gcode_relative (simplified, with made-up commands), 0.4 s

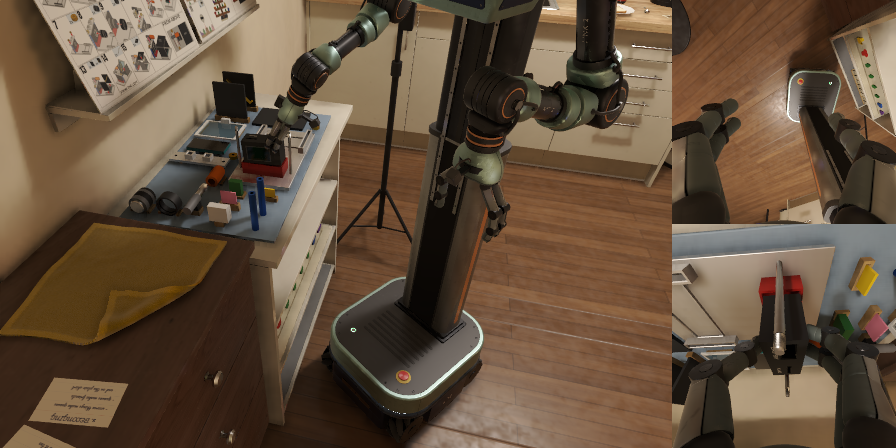R 246 -379 124, 28 -35 -90, 79 61 0, 39, tips 0 -28 145, 12 28 146, -12 28 147. L 252 251 254, 0 0 -100, 0 -100 0, 100, tips 0 60 146, 12 -58 147, -12 -58 147. Base. Camera 886 612 789, -51 -58 -63, -76 65 2

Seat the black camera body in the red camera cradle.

T1 G91 G1 X-1.1 Y-2.4 Z-3.1 A0.0 B0.0 C0.0 S24.7
T2 G91 G1 X0.0 Y0.0 Z0.0 A0.0 B0.0 C0.0 S100.4
